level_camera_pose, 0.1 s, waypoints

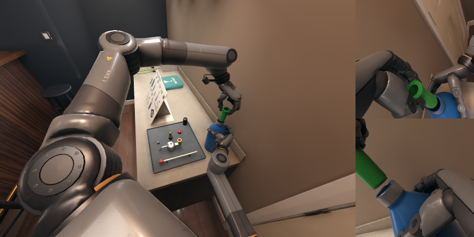R 235 512 441, -21 21 95, 98 0 22, 84, tips 22 -12 122, 27 84 125, 6 93 124, -17 92 121. L 231 367 435, 0 100 0, -83 0 56, 21, tips 17 -27 123, 25 -65 125, 6 -63 124, -14 -43 57. Base. Head 36 44. Camera 690, 0 70 72, 100 0 0
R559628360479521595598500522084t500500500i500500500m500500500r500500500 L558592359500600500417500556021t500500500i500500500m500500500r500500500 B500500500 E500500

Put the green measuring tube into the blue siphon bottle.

R560631361479522595598500521068t496544503i498474496m500486499r501493500 L558592359500600500417500556006t502488497i499509498m500505498
